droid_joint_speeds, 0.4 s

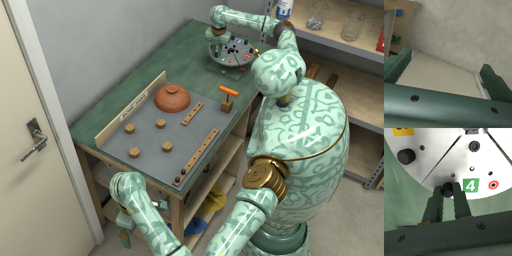R joints 102 81 -86 85 127 -115 -46, 458 -559 118, 0 -1 -100, -100 4 0, 17. L joints 64 75 -32 113 150 -148 94, 422 420 169, -1 0 -100, -1 100 0, 110. Torso joints 249. Base. Camera 112 871 1178, 21 -65 -74, -94 -33 2

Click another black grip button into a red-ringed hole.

[-0.06, 0.00, -0.01, -0.01, -0.05, 0.10, -0.06, 1.00, 0.02, -0.01, -0.02, 0.00, 0.01, -0.01, 0.02, 0.00, 0.000, 0.000, 0.000, 0.000]
